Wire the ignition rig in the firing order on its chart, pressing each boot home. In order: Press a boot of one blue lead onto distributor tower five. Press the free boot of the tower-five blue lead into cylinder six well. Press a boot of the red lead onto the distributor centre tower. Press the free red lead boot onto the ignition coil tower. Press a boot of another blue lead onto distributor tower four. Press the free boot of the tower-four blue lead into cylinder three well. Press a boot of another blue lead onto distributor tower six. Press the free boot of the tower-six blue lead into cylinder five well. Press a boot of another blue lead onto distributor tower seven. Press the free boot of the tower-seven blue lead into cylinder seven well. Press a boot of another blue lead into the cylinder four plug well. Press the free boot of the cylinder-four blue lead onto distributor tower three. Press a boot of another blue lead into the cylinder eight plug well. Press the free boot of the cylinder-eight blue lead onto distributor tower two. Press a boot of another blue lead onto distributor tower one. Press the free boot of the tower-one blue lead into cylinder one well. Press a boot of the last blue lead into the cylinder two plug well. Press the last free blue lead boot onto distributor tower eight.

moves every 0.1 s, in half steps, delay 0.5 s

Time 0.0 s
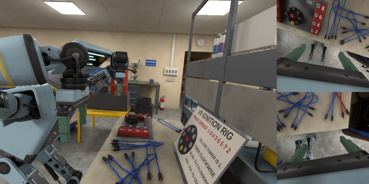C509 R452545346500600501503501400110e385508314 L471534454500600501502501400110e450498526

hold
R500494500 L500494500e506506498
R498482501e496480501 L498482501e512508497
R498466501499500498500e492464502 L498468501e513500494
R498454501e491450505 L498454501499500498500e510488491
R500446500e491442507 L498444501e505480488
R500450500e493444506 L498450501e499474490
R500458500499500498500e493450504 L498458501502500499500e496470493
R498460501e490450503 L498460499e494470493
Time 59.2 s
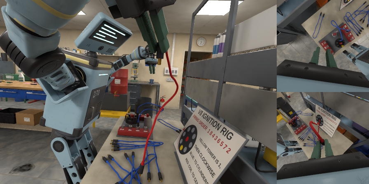C509 R508485321543571556580499440014e436488333 L531502547514597479418500443021e463475600

hold
hold
hold
hold
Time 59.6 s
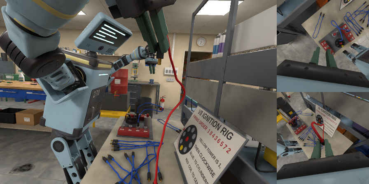C509 R508485321543571556580499440014e436488333 L531502547514597479418500443021e463475600

hold
hold
hold
hold
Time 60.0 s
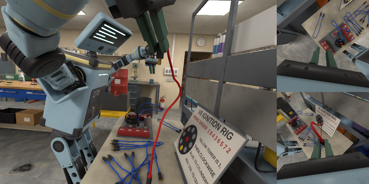C509 R508485321543571556580499440014e436488333 L531502547514597479418500443021e463475600

hold
hold
hold
hold
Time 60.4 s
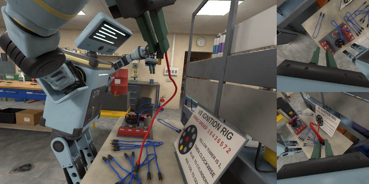C509 R508485321543571556580499440014e436488333 L531502547514597479418500443021e463475600

hold
hold
hold
hold
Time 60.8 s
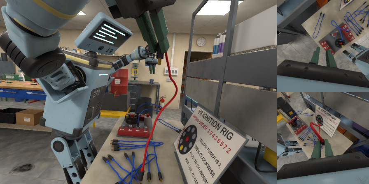C509 R508485321543571556580499440014e436488333 L531502547514597479418500443021e463475600

hold
hold
hold
hold
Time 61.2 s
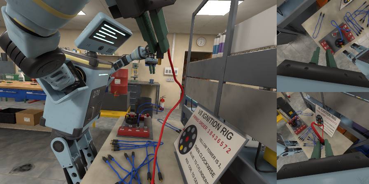C509 R508485321543571556580499440014e436488333 L531502547514597479418500443021e463475600

hold
hold
hold
hold
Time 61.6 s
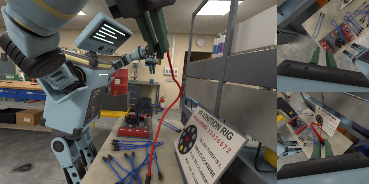C509 R508485321543571556580499440014e436488333 L531502547514597479418500443021e463475600

hold
hold
hold
hold
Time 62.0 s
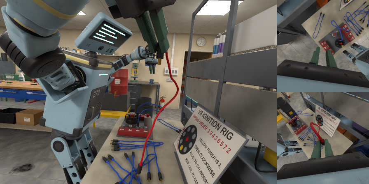C509 R508485321543571556580499440014e436488333 L531502547514597479418500443021e463475600

hold
hold
hold
hold
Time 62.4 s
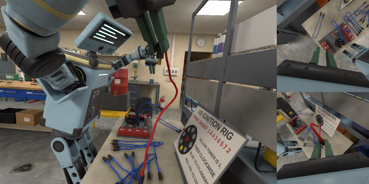C509 R508485321543571556580499440014e436488333 L531502547514597479418500443021e463475600

hold
hold
hold
hold
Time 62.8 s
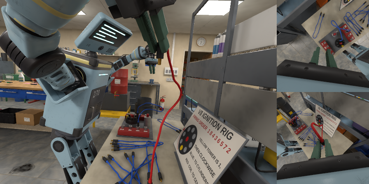C509 R508485321543571556580499440014e436488333 L531502547514597479418500443021e463475600

hold
hold
hold
hold
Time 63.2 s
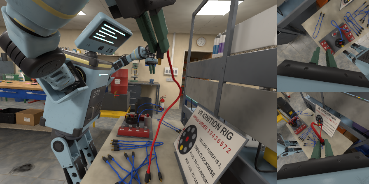C509 R508485321543571556580499440014e436488333 L531502547514597479418500443021e463475600

hold
hold
hold
hold
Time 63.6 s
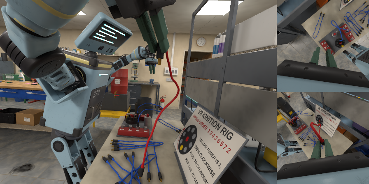C509 R508485321543571556580499440014e436488333 L531502547514597479418500443021e463475600

hold
hold
hold
hold
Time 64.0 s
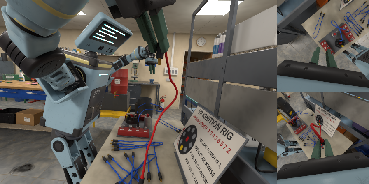C509 R508485321543571556580499440014e436488333 L531502547514597479418500443021e463475600

hold
hold
hold
hold
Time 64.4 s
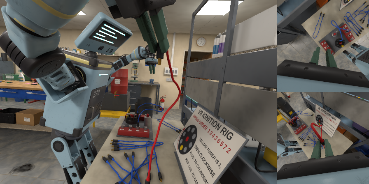C509 R508485321543571556580499440014e436488333 L531502547514597479418500443021e463475600

hold
hold
hold
hold
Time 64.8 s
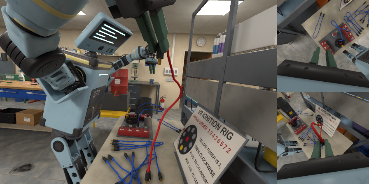C509 R508485321543571556580499440014e436488333 L531502547514597479418500443021e463475600

hold
hold
hold
hold
